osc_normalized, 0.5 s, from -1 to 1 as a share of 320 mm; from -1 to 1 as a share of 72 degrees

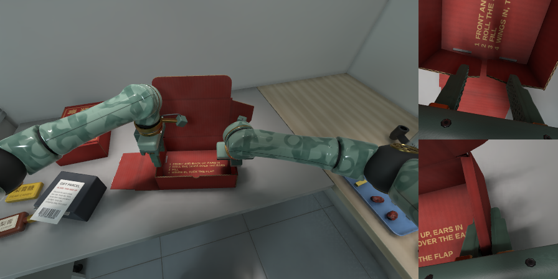R 526 -80 34, 43 -1 -90, 2 -100 2, 9. L 493 157 86, 0 1 -100, -100 1 0, 50. Base. Head 0 48. Camera 146 -1 547, 67 0 -74, 0 -100 0

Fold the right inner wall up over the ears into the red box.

[0.000, 0.008, -0.036, -0.012, 0.000, -0.003, 0.86, 0.000, 0.000, 0.000, 0.000, 0.000, 0.000, 0.07, 0.000, 0.000, 0.000, 0.000, 0.000]
